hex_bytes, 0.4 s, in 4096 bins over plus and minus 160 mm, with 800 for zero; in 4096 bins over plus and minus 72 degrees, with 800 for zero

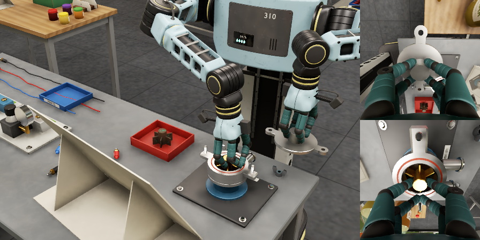R 130 654 858, 14 98 -10, 61 0 80, 18, tips 18 -17 131, 19 17 130, -19 5 127, -19 -5 127. L 280 577 868, 0 100 0, -60 0 -80, 13, tips 19 15 129, 19 -15 130, -19 -14 129, -19 14 129. Base. Camera 756, -1 52 85, 100 1 0

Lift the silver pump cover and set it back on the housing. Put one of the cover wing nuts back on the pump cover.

7FC8027F6800800800BC37FB71183880695587680090D8608006F9860800800800800800800FFF800800800800800800800800800800800800800800800
